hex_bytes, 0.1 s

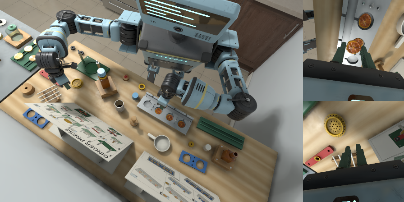R -399 786 462, 0 100 0, 62 0 -78, 15. L 131 794 374, 1 100 0, -49 0 -87, 39. Base. Camera 888, 7 89 44, 100 -8 0

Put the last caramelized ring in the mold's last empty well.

800800800800800800DCF6E5842811800800800A9B800800800
